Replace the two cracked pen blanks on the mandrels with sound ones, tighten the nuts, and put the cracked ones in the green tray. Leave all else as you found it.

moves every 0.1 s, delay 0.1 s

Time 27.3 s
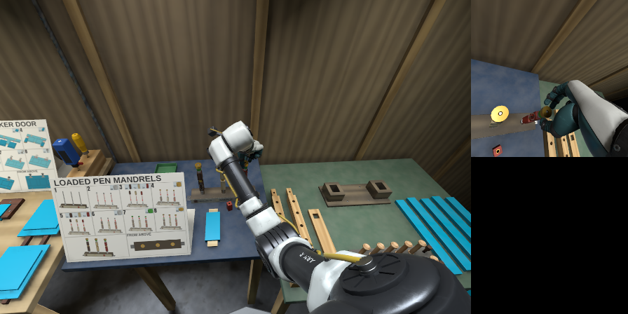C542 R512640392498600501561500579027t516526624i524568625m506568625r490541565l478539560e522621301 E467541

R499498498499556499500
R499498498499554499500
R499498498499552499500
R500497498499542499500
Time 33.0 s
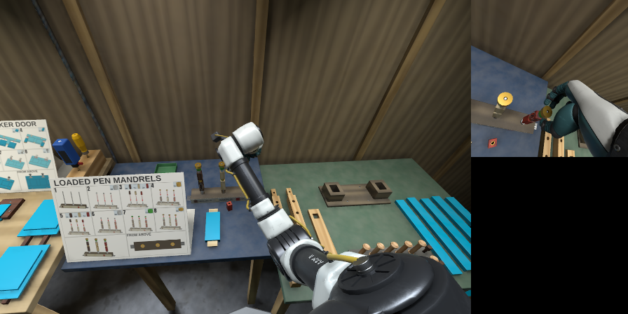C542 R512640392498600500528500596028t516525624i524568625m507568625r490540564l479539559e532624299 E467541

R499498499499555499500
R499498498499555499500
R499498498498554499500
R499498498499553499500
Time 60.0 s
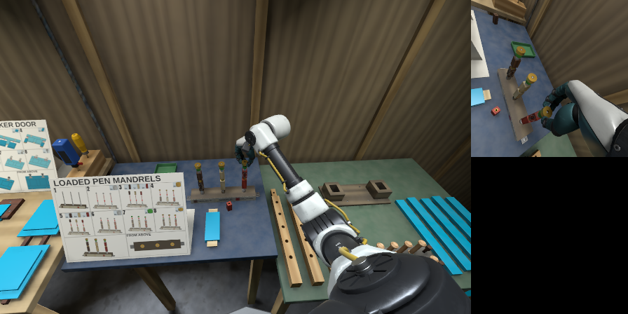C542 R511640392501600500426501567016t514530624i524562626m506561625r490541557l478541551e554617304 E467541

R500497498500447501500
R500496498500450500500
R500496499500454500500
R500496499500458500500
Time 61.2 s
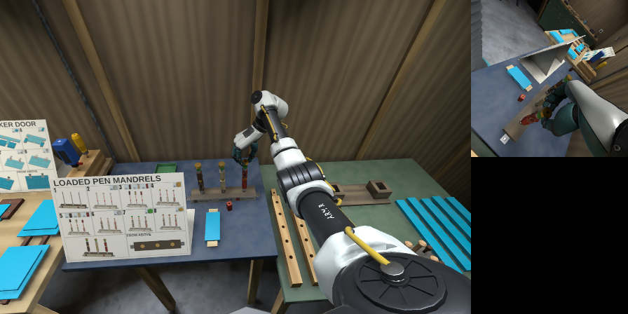C542 R511638391500600500405500468017t513529624i524561625m506561625r490543556l478541551e539595324 E467541

R504491481
R507506467
R508522459t503511497
R508532458t503513497i499492498
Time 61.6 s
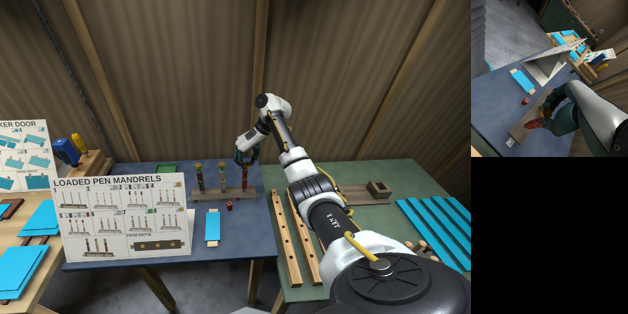C542 R514639382500600501405500469017t514529624i523561626m506561625r490543556l478541551e550605316 E467541

R507541461t503514496i499491497m500496498
R505545466t502512497i499491497m500497499
R504548474t502510497i499492497
R503552481m500498499
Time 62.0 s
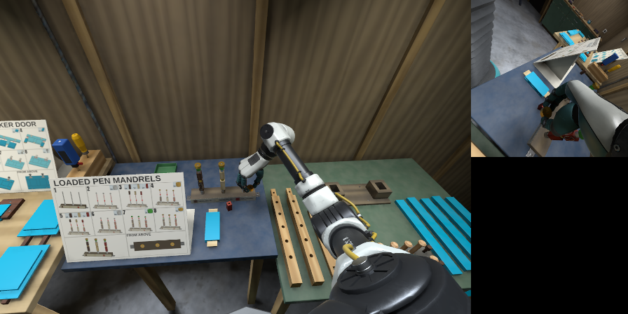C542 R515654370500600500405500469016t514530624i524561626m506561625r490543556l478541551e559613307 E467541

R501554489
R500553494m500497499
R499547497t502512497i498491497
R499539499t502514496m500496498
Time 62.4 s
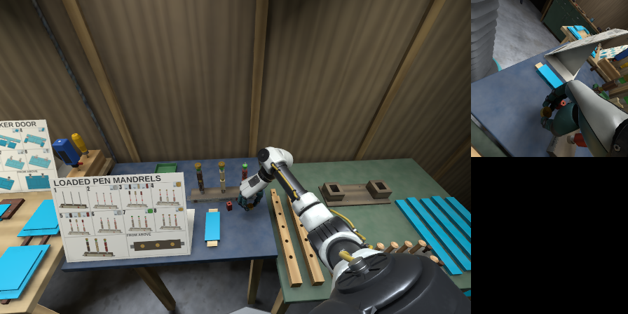C542 R516676366500600500405500469017t514529624i524561626m506561625r490543556l478541551e557619300 E467541

R499528499i498490497
R500518499
R500508499m500496499
Rt502510498i498492498m500498500
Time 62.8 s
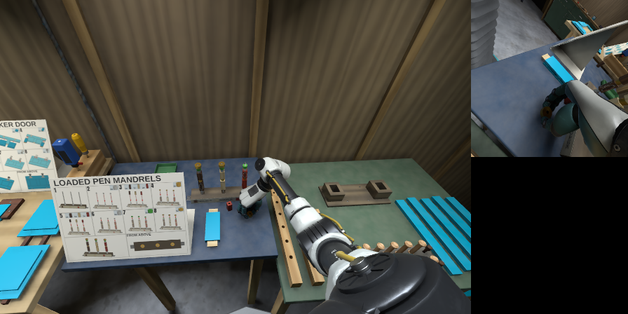C542 R516687366500600500405500469016t514530624i524561626m506561625r490543556l478541551e551621301 E467541

hold
hold
Ri499492497
Rt501505499i500496499m500499500
Rt500500499i500500501m500499500
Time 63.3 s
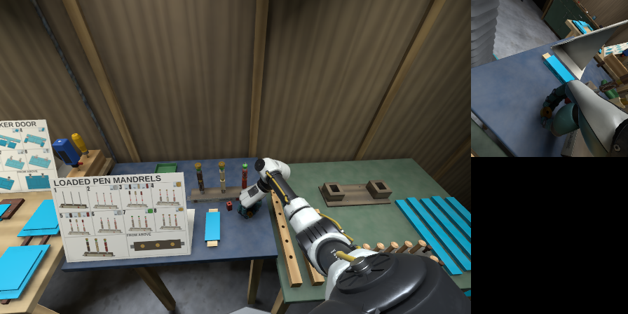C542 R516687366500600500405500469017t514529624i524561626m506561626r490543556l478541551e551621301 E467541

Rt500498500i500502500m500502500
Rt500496500i499504500m500504500
Rt500494500i499509499m500509500r500499502l500499501
Rt501496500i500507499m500507500r500497503l500499504
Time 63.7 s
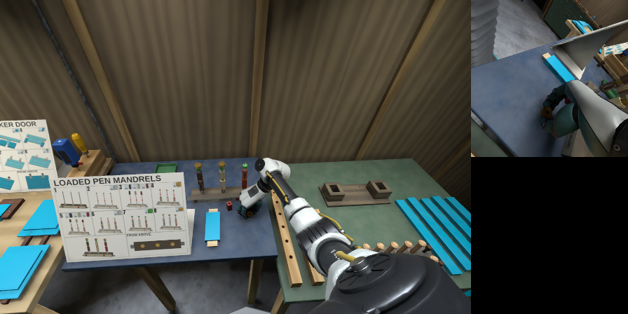C542 R516688366500600500405500469024t514526624i523565626m506564626r490543556l478541551e551621301 E467541

Rt501499500i500503499r500498506l500499503
Rm500500499r500499504l501499505
R499495498i500499500
R499489499r500500502l501499504
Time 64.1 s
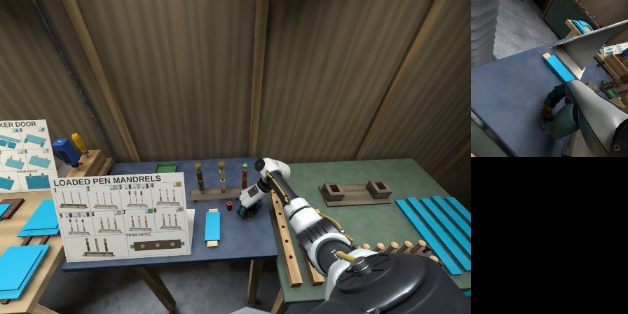C542 R516687366500600500405500469031t515524624i523570625m506569625r490540562l479540556e551621301 E467541

R500483499r500500502l500500502
R500481499r500500502l500500502
R500485498r500500502
Rr500500502
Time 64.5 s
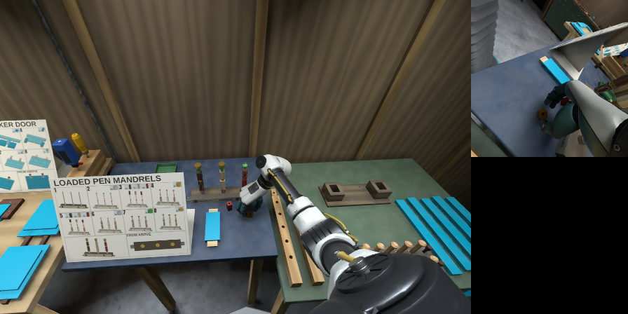C542 R516682366500600500405500469030t515524624i523569625m506569625r490540564l479539559e554621300 E467541

R500496499
hold
hold
hold
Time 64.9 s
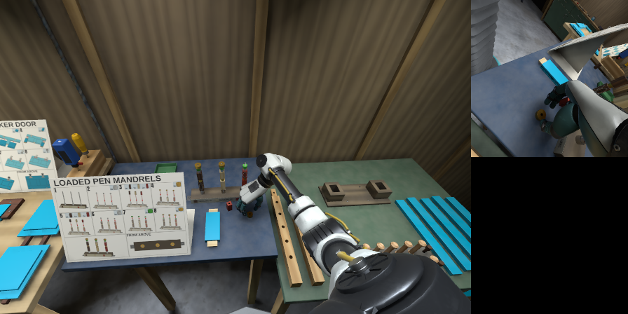C542 R516681366500600500405500469030t515524624i523569625m506569625r490540566l479539560e554620300 E467541

Rt500497501i500506501m500497498
Rt500486502i498517502m499484487
Rt500474501i495528501m499475468
Rt500470498i494528497m500482463
Rt501478497i494518496m501493471
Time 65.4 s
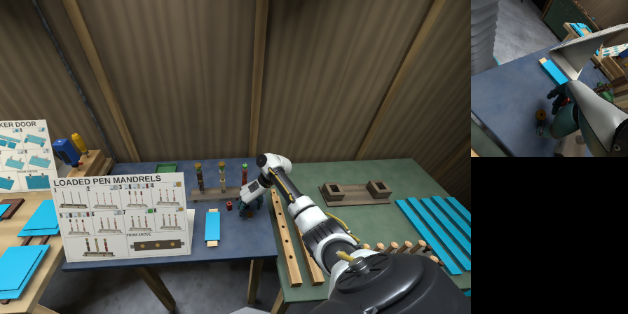C542 R516681366500600500405500469051t514504626i520594627m505547600r490540566l479539560e554620300 E467541

Rm501499482
hold
Rm500499495
hold
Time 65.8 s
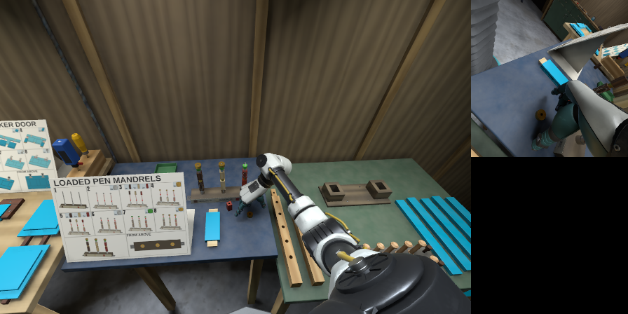C542 R516681366500600500405500469071t515488623i515605624m506544576r490540566l479539560e554620300 E467541

Rm500500499
R499494499500503500500t500515501i500489501
R500485499498509500500t500517501i500488501
R500476499497515501500t500514500i500486500
R500471499496518501500t500512500i500488500
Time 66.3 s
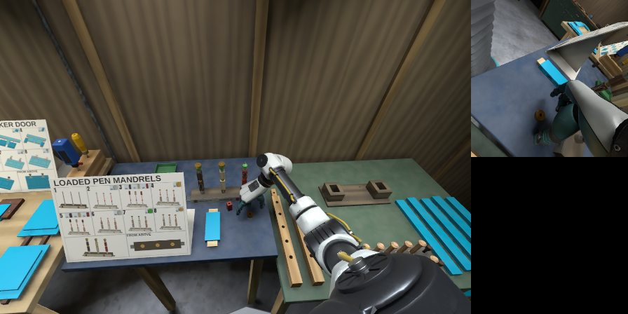C542 R516679366500600499404500473054t516500624i515595625m506544574r490540566l479539560e557620299 E467541

R500470499496519501500t500515500i500487500
R500470499495520501500t500515500i500487500
R500470500495520501500t500511500i500488500
R499470500496520501500t500498500i500499500
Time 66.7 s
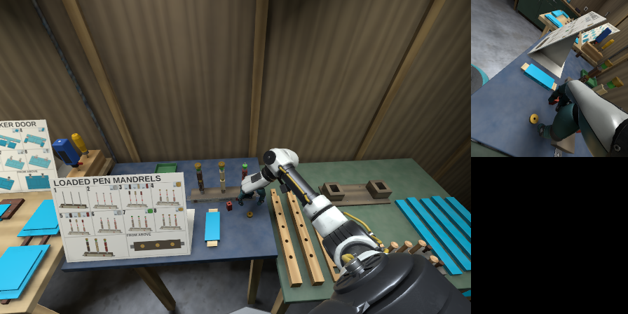C542 R516668366498600494400498499029t516517624i515579625m506544574r490540566l479539560e567618297 E467541

R499469500496520501500t500503499i500495499m500500499r500500499l500500499
R500470499496520501500t500502500i500495500m500500501r500501500l500499500
R500471500495520501500i500496500m500500501
R500472501496520502500t500503501i500497501r500500501
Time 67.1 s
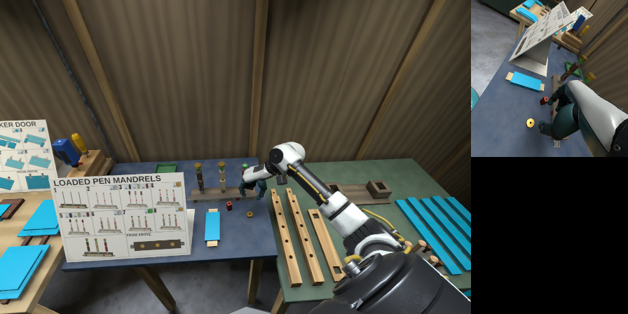C542 R516656366494599489404497526021t516521624i515571625m506544574r490540565l479539559e577613295 E467541

R499473504496520502500t500502500i500498500m500500499l500501500
R499474506496520502500t500508498i501492498m500500498r500500498l500501498
R498476508496520502500t499501500i499499500m500501500r499500500l500501500
R498478509496519502500m500500501
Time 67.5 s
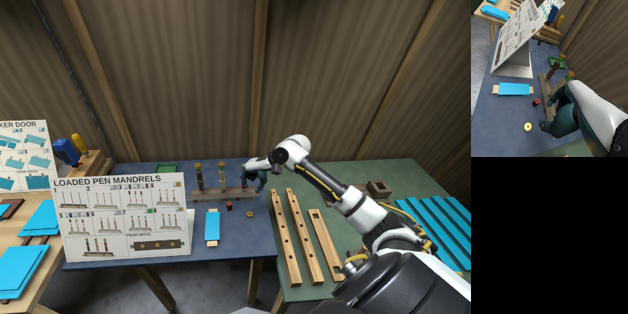C542 R516645368488598486416497555012t516527624i516565624m506543573r490540565l478539559e585605295 E467541

R497480512496520502500i499503501r500500501l501500501
R497481516497520502500
R496484518497520503500
R496486520497520503500
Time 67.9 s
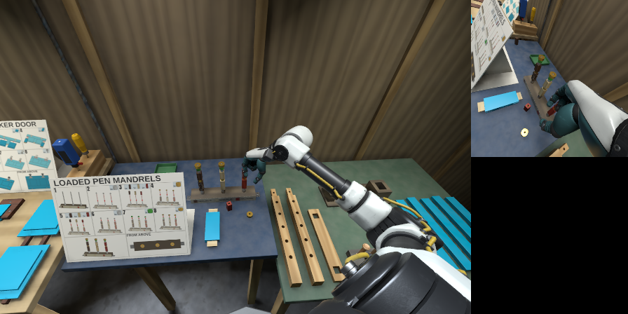C542 R515638372481597485432498573017t515524625i515569626m506543574r490540566l479539560e585605296 E467541

R495488522497520503500
R495490524498520503500
R495493524498520503500
R496495522498520504500
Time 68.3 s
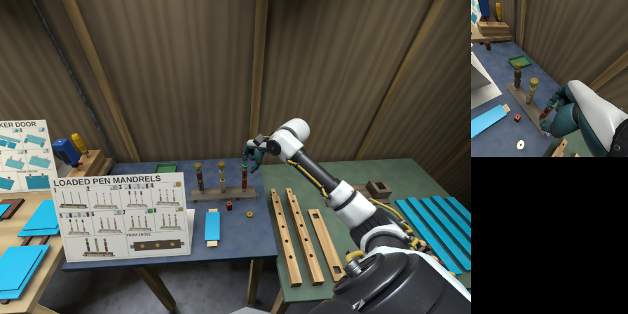C542 R514633381473595487454499589017t515524625i515569626m506543574r490540566l479539560e577609299 E467541

R496498519499520504500
R497503516499520503500
R497510511499518503500
R498518506500514502500
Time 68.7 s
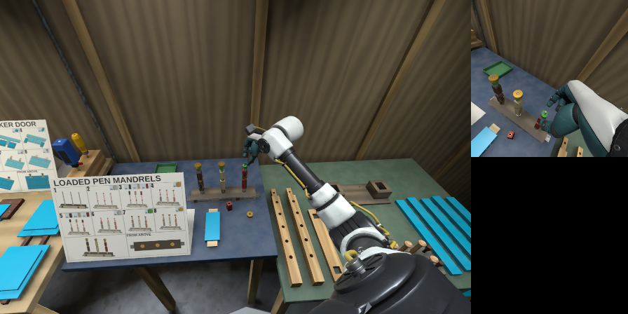C542 R512633390465594493480500598017t515524625i515569626m506543574r490540566l479539560e568615300 E467541

R499523501500509501500
R500522499
R500514499
R500507499
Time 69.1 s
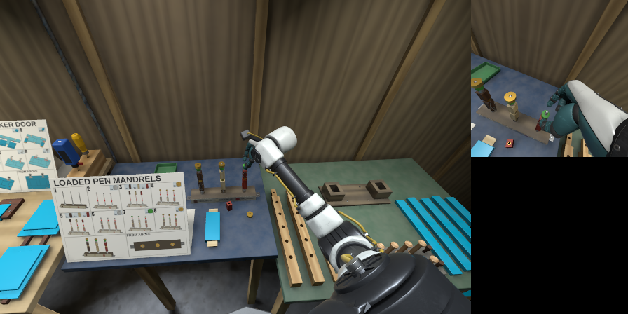C542 R512641392463593498494500600017t515524625i515569626m506543574r490540566l479539560e563620297 E467541

hold
hold
hold
Rt500506500i500494500
hold
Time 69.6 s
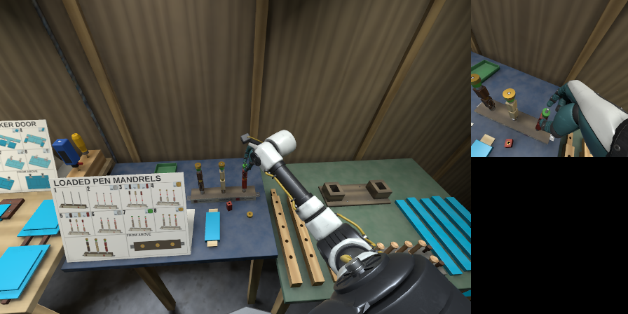C542 R512644392463593498494500600016t515525625i515568626m506543574r490540566l479539560e562620296 E467541

Rt500506500i500494500
Rt500505500i501494500
Rt500505500i501494500
Rt500501499i500497499
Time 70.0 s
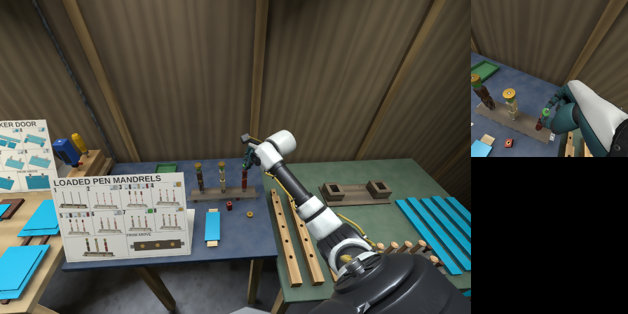C542 R512644392463593498494500600006t515531625i515562626m506543574r490540566l479539560e562620296 E467541

Rt501506498i501494498m500500498r500500498l500500499
Ri501493498m500500497r500500497l500500497
R499494499t501507498i501493498m500500497r500500497
R499484498m500500497r500500497l500500497
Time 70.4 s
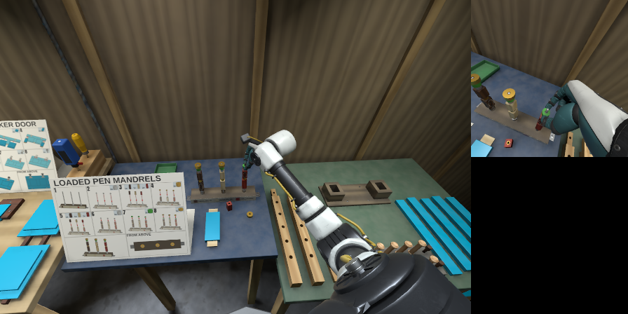C542 R512643392463593498494500600005t515532624i516560626m506544572r490540563l479540557e562620297 E467541

R499475496m500500497r500500497
R499473489m500500497l500501498
R499487479
R499510466t500503500i501496499m500500497r500501498l500501498
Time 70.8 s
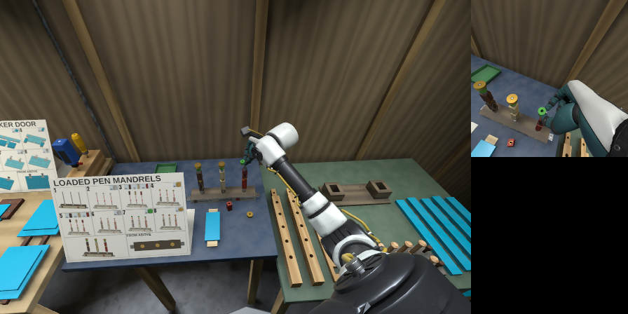C542 R512635388463593498494500600000t516537623i516555624m506544568r490540561l478540555e567618296 E467541

R499529459t500501500i500499500m500500498l500500499
R499538456t499498502i499501502m500500507r500500506l501498505
R499540457t500501501i500499501
R498541458t499502501i500497501
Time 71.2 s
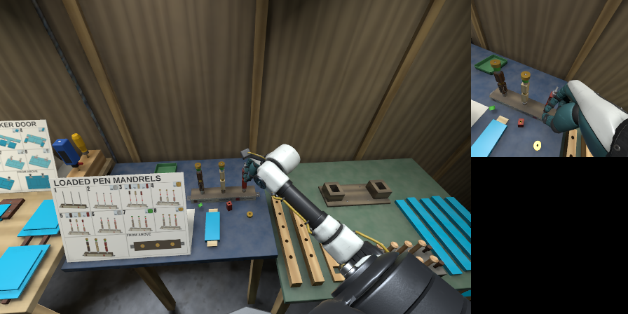C542 R512647374463593498494500600000t515536624i516555626m507543571r490540563l479539557e572622286 E467541

R498541459t500505500i501496500
R498530470t500505500
R499513486t500502499i500496499
Rt500506498i501492498m500500498r500500498l500501499
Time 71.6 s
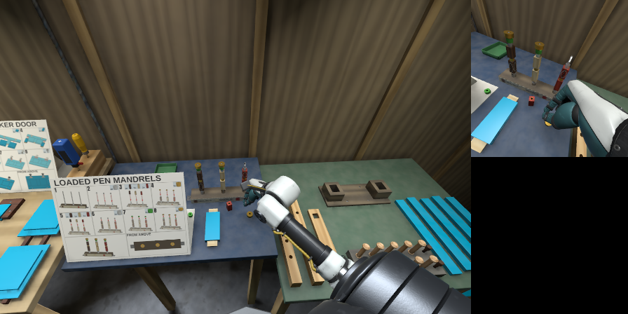C542 R511661361463593498494500600000t515540625i517552626m506544575r490541566l479539559e573628269 E467541

Rt500505498i501494498m500500497r500500497l500500498
R498500500501499500500
R492501500503493499500t501500500i500501500r500500499
R486503500506486498500t500491500i499510500m500500501r500500502l500500501
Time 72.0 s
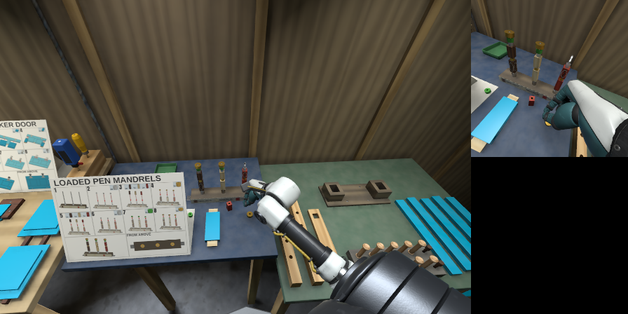C542 R510661361463593498491498600000t515540624i517552626m506544572r490540563l479539557e573628269 E467541

R482504501508482497500t500486500i498516500m500500503
R482505501509482497500t500487500i499515500l500500502
R482505501509482497500i499509500r500500501
R483505501509481497500
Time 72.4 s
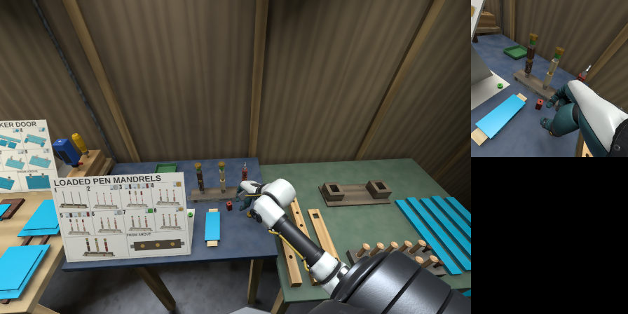C542 R505664361467594500470490595013t515527624i516567626m506544574r490540565l479539559e569630269 E467541

R483505501509481497500
R483505500508482497500
R482505500508482497500
R482505500508482497500
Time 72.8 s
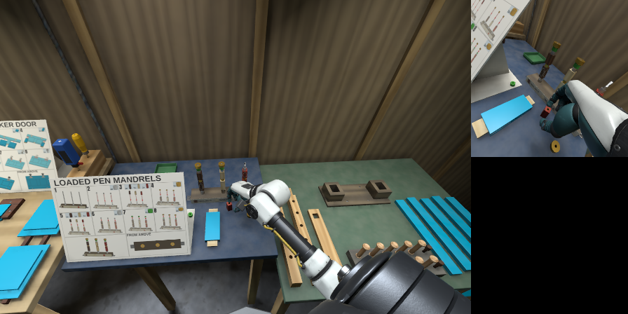C542 R498666362471596503447481582016t515525624i515568626m507544575r490540566l479539560e565632271 E467541

R482505500509481497500
R483504500509481497500
R483505501509481497500
R483505500508482498500
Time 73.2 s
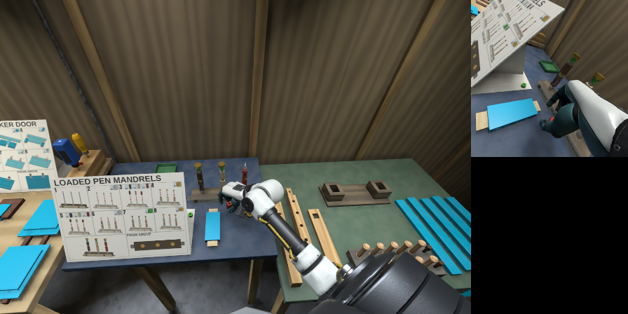C542 R492669362474596507426475563016t515525624i515568626m507544575r490540566l479539560e560633274 E467541

R483505500508482497500
R483505500508481497500
R483505500509481497500
R483505500509482497500
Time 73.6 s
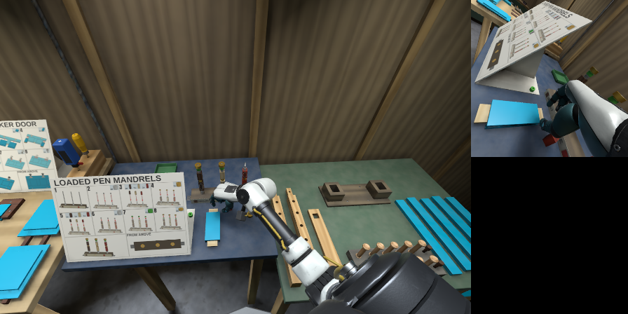C542 R485672363475596512411473536016t515525624i515568626m507544575r490540566l479539560e552633279 E467541

R484505500508482497500
R483505500508481497500
R484505500508481497500
R483504500509482497500
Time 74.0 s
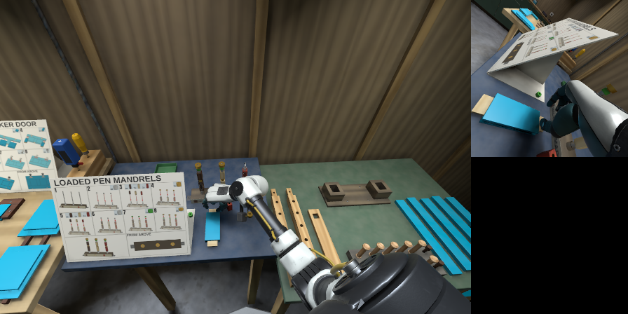C542 R478674364476596517404474509016t515525624i515568626m507544575r490540566l479539560e545632283 E467541

R483504500509482497500
R483505500508482497500
R484505500508482497500
R484505500508482497500
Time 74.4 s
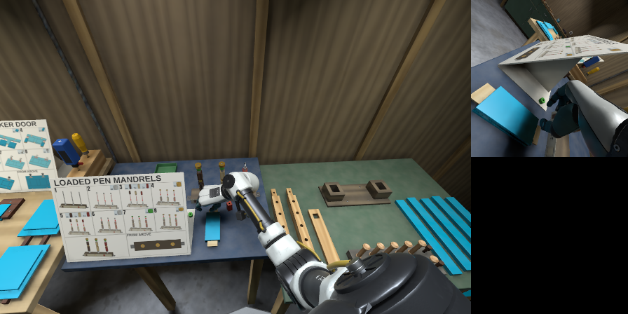C542 R473677364475595521404478485016t515525624i515568626m507544575r490540566l479539560e539631287 E467541

R484505500509481497500
R484505500509481497500
R484505500508481497500
R484504499508482497500
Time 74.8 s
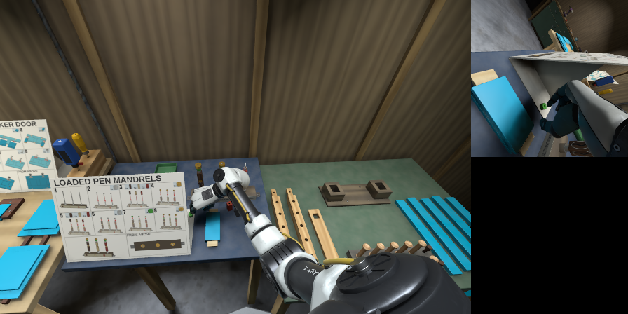C542 R466679365473593525410485459016t515525624i515568626m507544575r490540566l479539560e530628292 E467541

R484504500508482497500
R484505499509482497500
R484505500509482497500
R485504499508483497500
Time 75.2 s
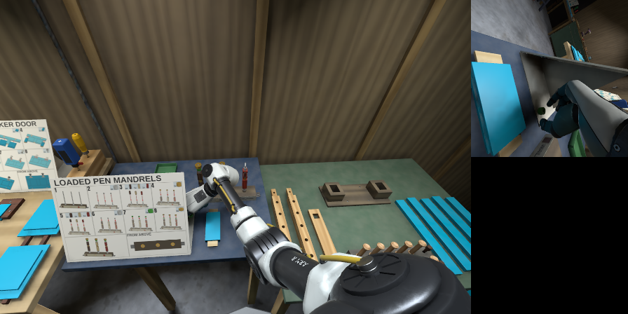C542 R460682365469591528423494436016t515525624i515568626m507544575r490540566l479539560e520624297 E467541

R490501499505489498500
R496500499502495499500
hold
hold
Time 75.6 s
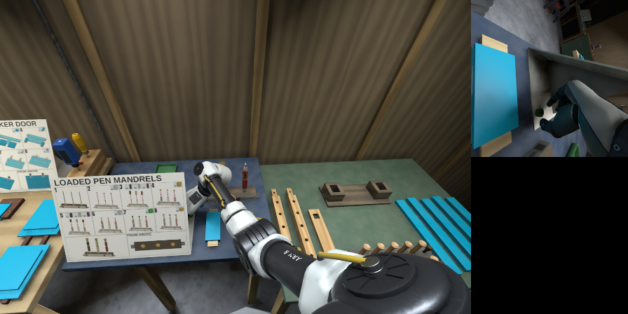C542 R457683365468590529432500426016t515525624i515568626m507544575r490540566l479539560e514620300 E467541

hold
R500502499
R500506499
R499508498
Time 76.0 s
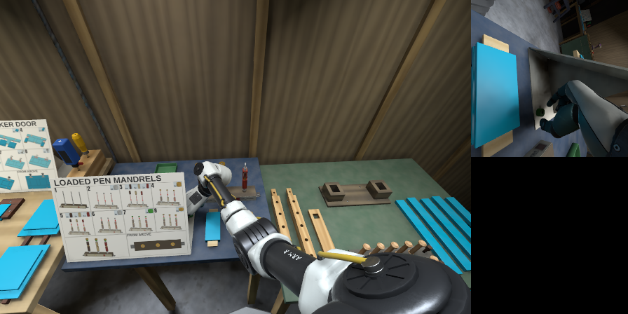C542 R457685365468590529432500426016t515525624i515568626m507544575r490540566l479539560e514619301 E467541

R499507498
R500504498
R500501499
hold
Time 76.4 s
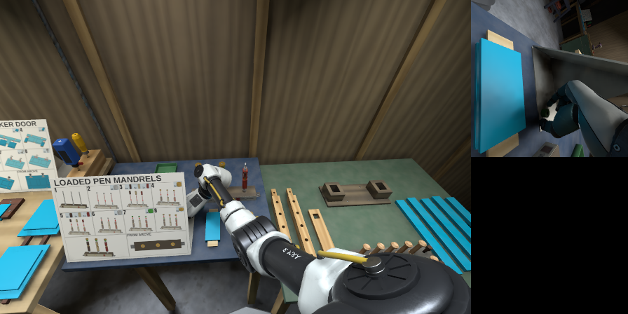C542 R457687365468590529432500426016t515525624i515568626m507544575r490540566l479539560e513619301 E467541

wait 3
Rt500506500i500495500
hold
Rt500505500i500494500
Rt500506500i501494500
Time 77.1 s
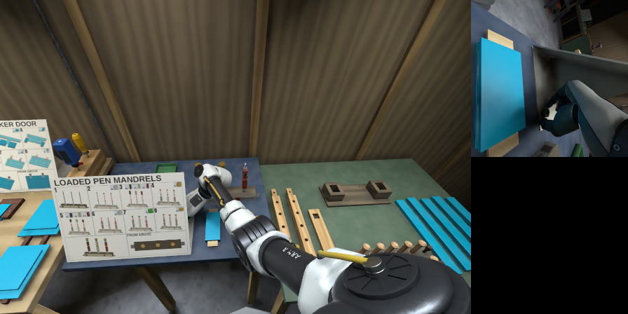C542 R457687366468590529432500426011t515528625i515564626m507544575r490540566l479539560e513618301 E467541

Ri501494500
Rt500507500i501494500
Rt500508499i501494500
Rt500506498i500497499
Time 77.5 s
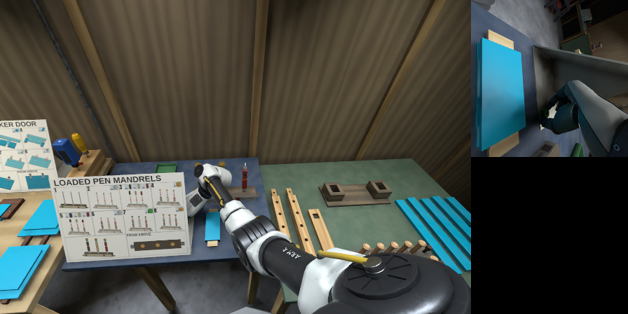C542 R457687366468590530432500426007t515529626i516559626m506544575r490540566l479539560e513618301 E467541

Rt501510497i501493497m500500498r500500499l500501499
Rm500500497r500500497l501500497
R500498498m500500497l501500497
R500494498m500500497r500500497l501500497
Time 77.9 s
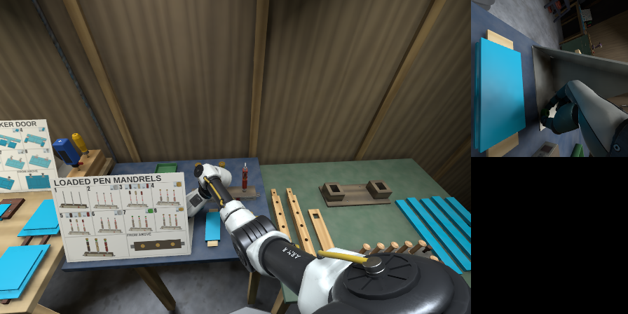C542 R457687366468590529432500426005t515531625i516558626m507544573r490540564l479539558e513618301 E467541

R500489499m500500497r500500497
R500486500
R500486499m500500497r499501498l500501499
R500490499
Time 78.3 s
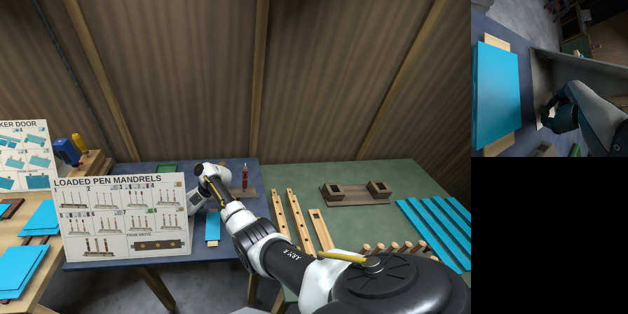C542 R457684365468590529432500426005t515531625i516559626m507544569r491540561l479539555e514619300 E467541

hold
Rm500500499r500501499l500501499
hold
hold
R510497495500505500500
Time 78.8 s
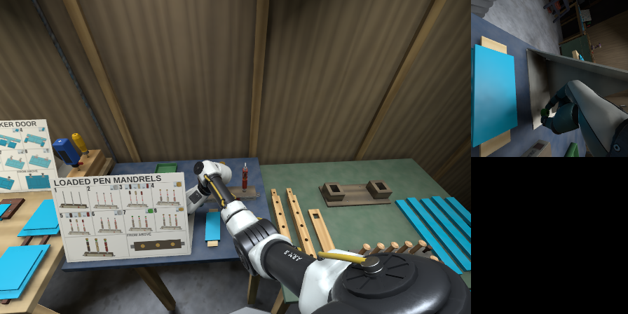C542 R457682365468590529432500426005t515531625i516559626m507544567r490542559l479541554e514620300 E467541

R522496490500511500500
R534495485500516500500
R538493484501518500500
R540493484501519500500
